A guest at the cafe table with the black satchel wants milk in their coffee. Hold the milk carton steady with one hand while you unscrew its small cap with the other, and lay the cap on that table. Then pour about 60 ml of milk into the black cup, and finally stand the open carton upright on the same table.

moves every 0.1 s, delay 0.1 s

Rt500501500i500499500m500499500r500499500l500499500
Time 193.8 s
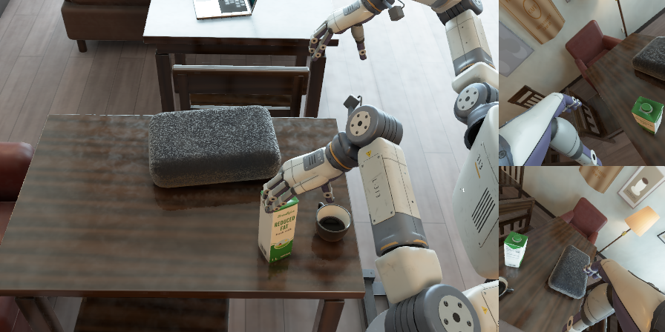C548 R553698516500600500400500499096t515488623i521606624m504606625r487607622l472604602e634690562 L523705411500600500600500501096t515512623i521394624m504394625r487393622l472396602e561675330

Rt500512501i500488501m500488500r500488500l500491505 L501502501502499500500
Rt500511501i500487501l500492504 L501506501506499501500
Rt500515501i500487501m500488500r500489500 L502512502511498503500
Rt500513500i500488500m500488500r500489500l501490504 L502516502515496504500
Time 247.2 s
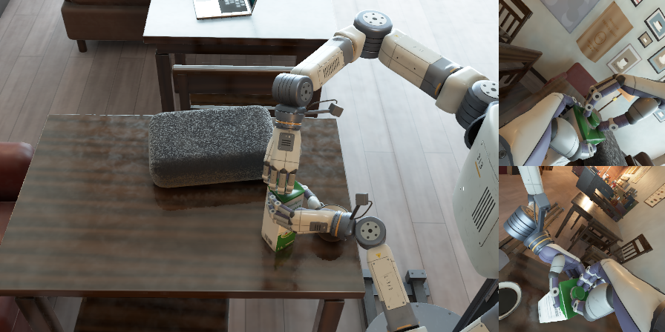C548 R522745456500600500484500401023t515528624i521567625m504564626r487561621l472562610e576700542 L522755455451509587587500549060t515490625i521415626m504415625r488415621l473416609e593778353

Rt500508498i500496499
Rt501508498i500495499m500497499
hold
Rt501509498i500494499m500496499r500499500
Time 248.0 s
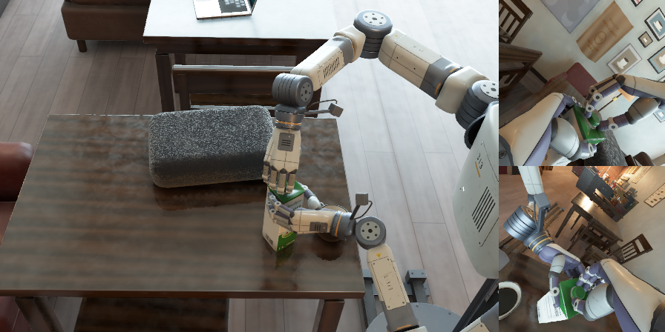C548 R522746456500600500484500401020t515529624i521565626m504564626r487559621l472561610e576700542 L522755455451509587587500549060t515490625i521415626m504415625r488415621l473416609e593778353

R500502500i499493498m500495498
R501502500t501512497
R501503500i500492498
R500504500t501513496
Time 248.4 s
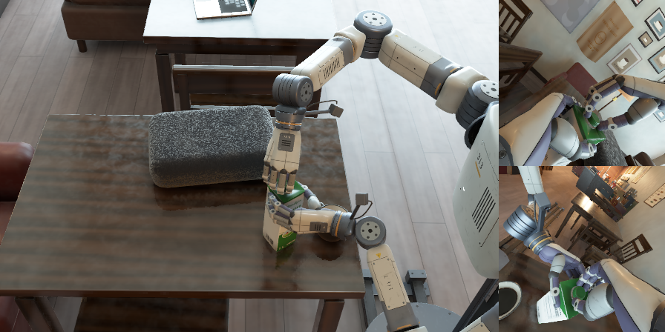C548 R522746456499600500484500401020t515530624i521565625m504564625r487558621l472561610e576700542 L522755455451509587587500549060t515490625i521415626m504415625r488415621l473416609e593778353

R500504501
R500504501500500499500
hold
R500504500
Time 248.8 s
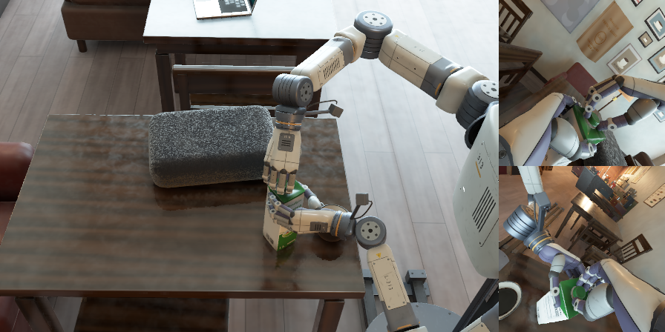C548 R522746456500600500483500401019t515530624i521565625m504563625r487558621l472561610e576700542 L522755455451509587587500549060t516490625i521415626m504415625r488415621l473416609e593778353

hold
hold
R500503500t501517495i499489497m501494498
R500502500t503531487i499482494m501490496
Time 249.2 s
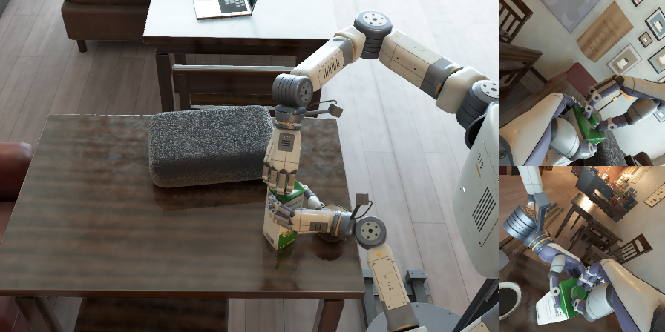C548 R522746456500600500483500401019t515530624i521565625m504563625r487558621l472561610e576700542 L522754455451509587587500549060t516490625i521415626m504415625r488415621l473417609e593778353

R500501500t505542478i499475490m501486494
R500500500
Rt505541478i498474489l500499500 Lt500470495i501512500r499504499
Rm501485493
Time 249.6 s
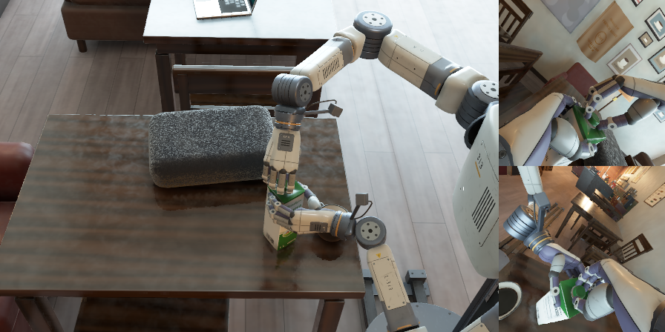C548 R522746456500600500483500401017t516532623i523565625m504564625r487558621l472561610e576700542 L522755455451509587587500549060t516490625i521415626m504415625r488416621l473417609e593778353

hold
hold
R500500500500497500500
R500500500500495500500
